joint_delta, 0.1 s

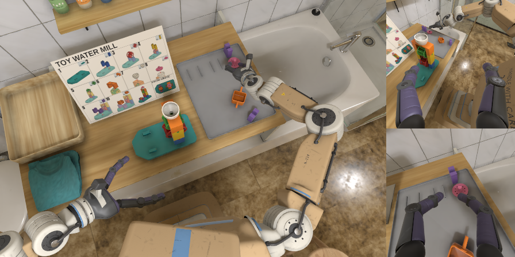R joints 100 53 -126 80 -17 -22 -135, 634 -471 955, 80 -12 -59, -28 -94 -19, 28, tips 0 -22 146, 0 22 146. L joints 98 32 -40 143 -74 5 -115, 275 14 1214, 25 -82 -52, -89 -40 21, 126, tips 0 75 146, 0 -74 147. Torso joints 505. Base. Camera 141 -80 1880, 30 -12 -95, -37 -93 0

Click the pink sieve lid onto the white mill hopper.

R463440518380451546440501t500500500i500500500 L501500501499500502500500 B500500500
